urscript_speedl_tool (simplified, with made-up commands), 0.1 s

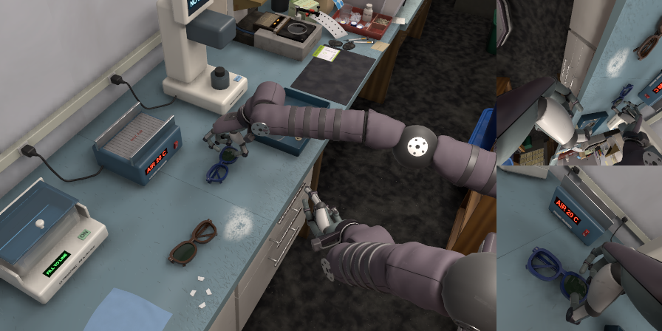R -59 971 942, -2 100 1, -94 -2 33, 24, tips 15 13 122, 15 69 123, 7 36 72, -9 34 62, -22 34 56. L 143 873 703, -38 -5 93, 2 -100 -5, 18, tips 15 -18 139, 15 -67 141, 7 -35 80, -9 -32 70, -22 -32 62. Camera 1891, 0 73 68, 100 0 0

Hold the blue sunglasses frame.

right: speedl(in_tool([0.001, 0.004, 0.001, 0.00, 0.00, 0.00]), a=5)
right: rq_move(201)
right: set_thumb([0.000, 0.000, 0.000])
right: set_index([0.000, 0.000, 0.000])
right: set_middle([0.000, 0.005, 0.016])
right: set_ring([0.000, -0.013, 0.016])
right: set_little([-0.001, -0.008, 0.020])
left: speedl(in_tool([0.000, 0.000, 0.000, 0.00, 0.00, 0.00]), a=5)
left: rq_move(215)
left: set_thumb([0.000, 0.000, 0.000])
left: set_index([0.000, 0.000, 0.000])
left: set_middle([0.000, 0.000, 0.000])
left: set_ring([0.000, 0.000, 0.000])
left: set_little([0.000, 0.000, 0.000])
